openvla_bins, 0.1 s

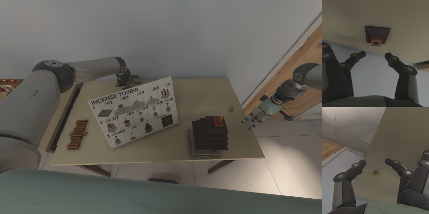R 533 55 725, 0 57 82, -85 44 -30, 46, tips 0 -33 145, 23 102 129, 0 31 147, -23 103 129. L -249 -162 931, -21 7 97, -91 34 -22, 46, tips 0 33 145, 23 -101 131, 0 -31 147, -23 -100 131. Base. Camera 740, 0 -57 -82

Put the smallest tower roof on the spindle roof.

128 128 128 128 128 128 94 128 128 128 128 128 128 128 128 128 128 128 128 128 129 129 128 128 128 94 128 128 128 128 128 128 128 128 128 128 128 128 128 128 128
